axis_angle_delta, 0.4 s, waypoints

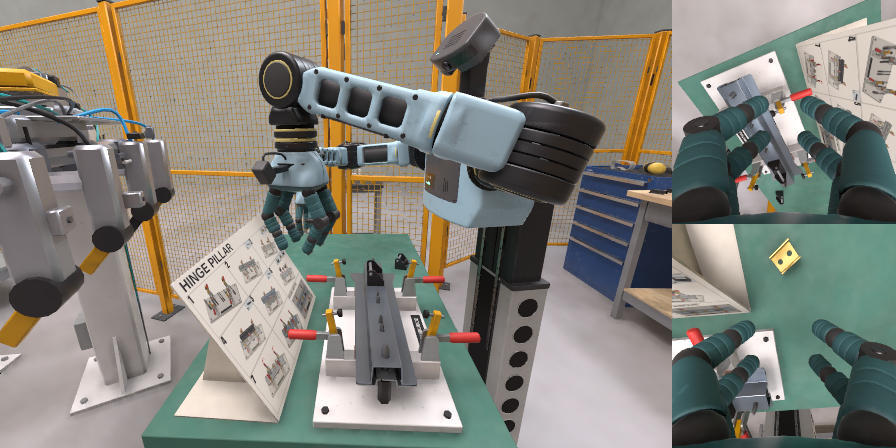R 462 -140 198, 0 0 -100, -27 -96 0, 48, tips 18 -33 131, 19 32 131, -19 32 132, -19 -32 131. L 484 322 328, 0 -1 -100, 86 -52 0, 26, tips 19 22 131, 19 -21 131, -19 -21 131, -19 21 131. Base. Camera 479 774 487, -10 -95 -29, -99 12 -2

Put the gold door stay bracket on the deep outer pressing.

right position: 5.9 -2.0 -5.9; rotation: -0.01 -0.01 -1.00 41.1; gripper: 4.9; thumb: 0.0 0.0 0.0; index: 0.0 0.0 0.0; middle: 0.0 0.1 0.0
left position: 0.0 0.0 0.0; gripper: 2.7; thumb: 0.0 0.0 0.0; index: 0.0 0.0 0.0; middle: 0.0 0.0 0.0; ring: 0.0 0.0 0.0
base: 0.0 0.0 0.0
